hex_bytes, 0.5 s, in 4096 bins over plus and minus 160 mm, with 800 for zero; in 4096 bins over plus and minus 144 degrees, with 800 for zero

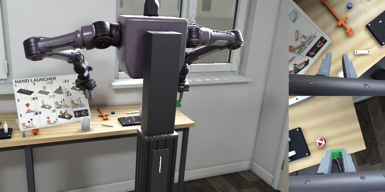R 239 561 1749, 0 97 25, 99 -3 13, 21. L -301 537 1650, 14 93 35, 92 0 -38, 23. Base. Camera 709, 1 30 95, 100 -5 0

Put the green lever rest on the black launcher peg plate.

8F23195208707CD61FFFE8017FA804800800800CA3800800800
